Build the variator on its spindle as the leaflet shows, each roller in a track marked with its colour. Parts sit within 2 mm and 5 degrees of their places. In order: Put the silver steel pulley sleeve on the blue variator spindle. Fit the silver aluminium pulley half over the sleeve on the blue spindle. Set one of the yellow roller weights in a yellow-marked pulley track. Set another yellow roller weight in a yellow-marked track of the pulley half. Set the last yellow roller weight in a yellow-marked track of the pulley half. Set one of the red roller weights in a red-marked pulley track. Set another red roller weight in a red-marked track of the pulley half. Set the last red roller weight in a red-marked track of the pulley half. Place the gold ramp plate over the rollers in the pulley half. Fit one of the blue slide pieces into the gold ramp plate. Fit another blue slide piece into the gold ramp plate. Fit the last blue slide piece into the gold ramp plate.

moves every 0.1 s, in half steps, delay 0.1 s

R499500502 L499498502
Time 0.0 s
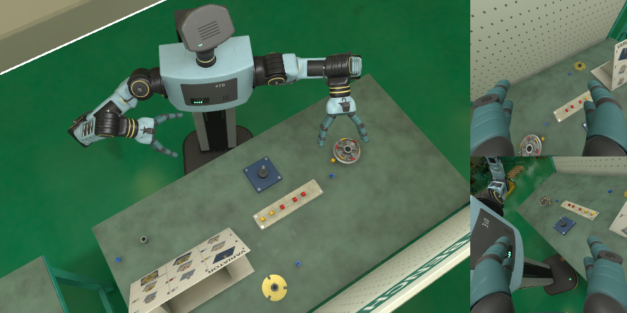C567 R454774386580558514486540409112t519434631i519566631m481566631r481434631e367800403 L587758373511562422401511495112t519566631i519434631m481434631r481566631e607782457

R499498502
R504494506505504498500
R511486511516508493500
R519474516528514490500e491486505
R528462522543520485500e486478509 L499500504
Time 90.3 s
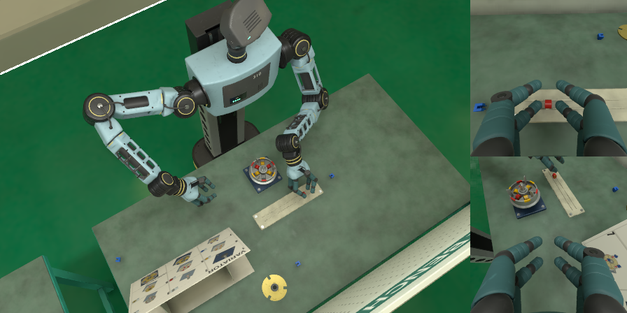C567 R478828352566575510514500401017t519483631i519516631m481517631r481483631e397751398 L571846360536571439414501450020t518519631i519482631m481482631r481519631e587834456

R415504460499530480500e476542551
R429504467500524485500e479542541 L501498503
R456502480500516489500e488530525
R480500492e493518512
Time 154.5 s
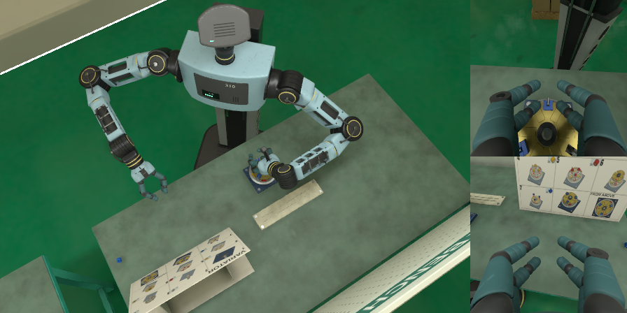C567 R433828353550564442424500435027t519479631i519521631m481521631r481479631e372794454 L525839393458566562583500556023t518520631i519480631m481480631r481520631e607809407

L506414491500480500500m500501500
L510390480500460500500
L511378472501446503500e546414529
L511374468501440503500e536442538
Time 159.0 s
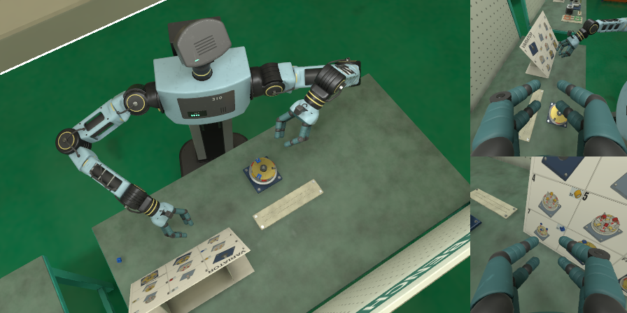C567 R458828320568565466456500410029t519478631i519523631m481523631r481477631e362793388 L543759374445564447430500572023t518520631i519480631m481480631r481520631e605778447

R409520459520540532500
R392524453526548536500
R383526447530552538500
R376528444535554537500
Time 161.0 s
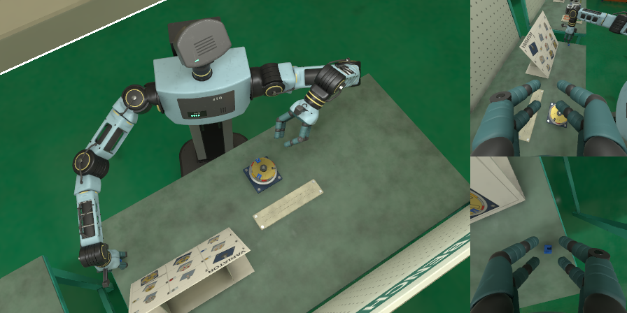C567 R394850292500600500402500482029t519478631i519523631m481523631r481477631e381794368 L543759374445564447430500572023t518520631i519480631m481480631r481520631e605778447

hold
R501520503500504500500
R500540500500508500500
R500552500
R500548500
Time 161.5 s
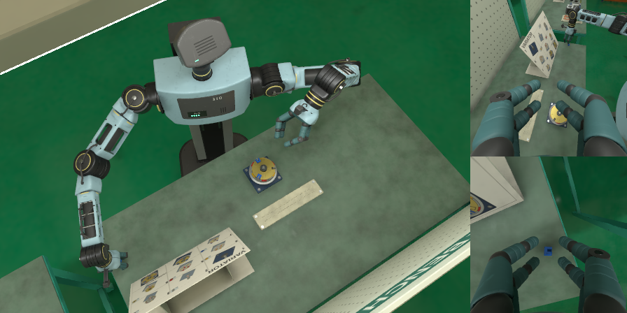C567 R394853292500600500401500484029t519478631i519523631m481523631r481477631e381795367 L543759374445564447430500572023t518520631i519480631m481480631r481520631e605778447

R499532502497502501500
R499516502
R499504502
hold
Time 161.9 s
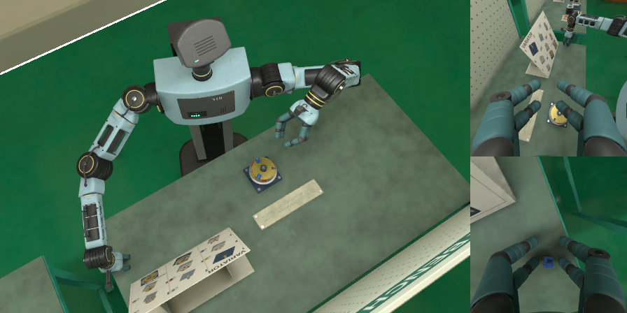C567 R394860292500600500401500486029t519478631i519523631m481523631r481477631e383797367 L543759374445565447430500572023t518520631i519480631m481480631r481520631e605778447

hold
Rt500505500i500495500m500495500r500505500
hold
Rt500505500i500495500
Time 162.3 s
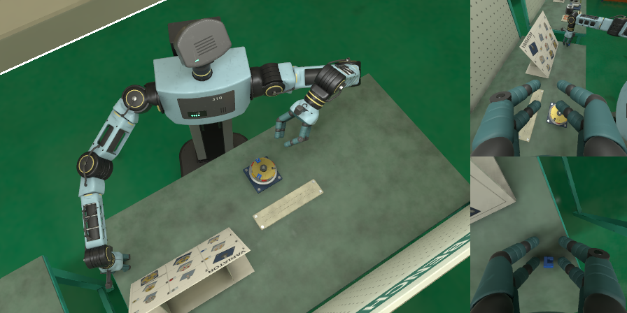C567 R394860292500600500401500486026t519480631i519521631m481521631r481479631e383797367 L543759374445564447430500572023t518520631i519480631m481480631r481520631e605778447

Rt500505500i500495500m500495500r500505500
Rt500502500i500498500m500498500r500503500
Rt500511495i500482493m500483493r500518493
Rt500521490i500468483m500469483r500532483
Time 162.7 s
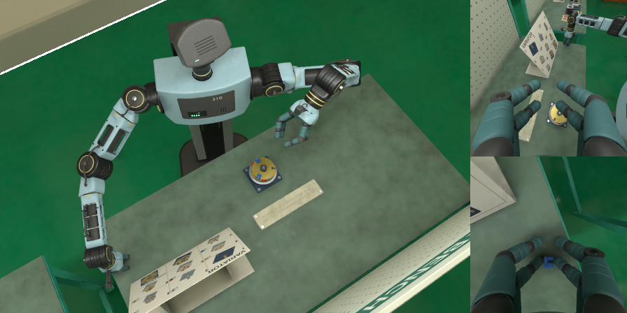C567 R394860292500600500401500486016t519485631i519516631m481516631r481483631e383797367 L543759374445564447430500572023t518520631i519480631m481480631r481520631e605778447

Rt500522488i500467480m500467480r500533480
Rt500512494i500482489m500473485r500527485
Rt500492504i500510505m500502502r500498502
hold
hold
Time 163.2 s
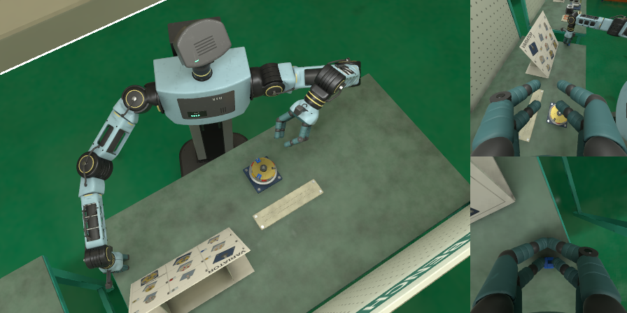C567 R394860292500600500401500486000t519493628i519504627m481513630r481487630e383797367 L543759374445565447430500572023t518520631i519480631m481480631r481520631e605778447

Ri500506502m500500501r500499501
hold
R499488502
R499486502m500499500
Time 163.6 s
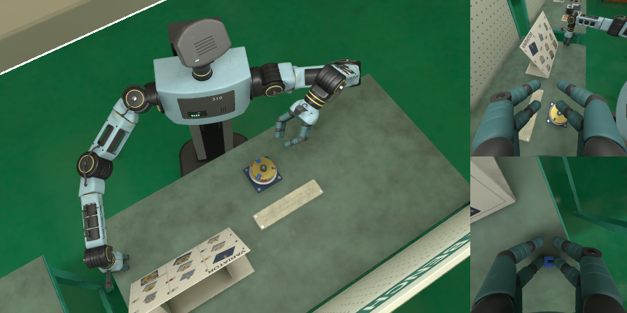C567 R394859292500600500401500486012t519486631i519514631m481515632r481485632e383797367 L543759374445564447430500572023t518520631i519480631m481480631r481520631e605778447

hold
Rr500501499
hold
Rm500498499
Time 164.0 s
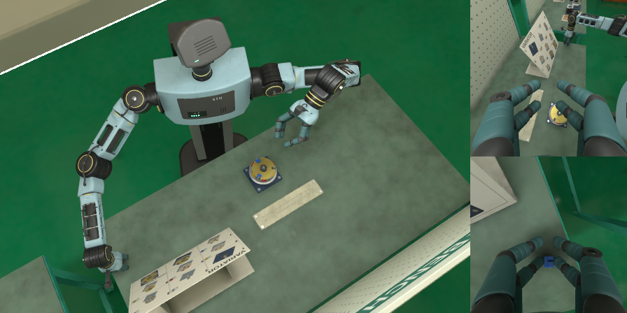C567 R394858292500600500401500486012t519486631i519514631m481515632r481485632e382796368 L543759374445565447430500572023t518520631i519480631m481480631r481520631e605778447

hold
Rr500502500
hold
R501496503
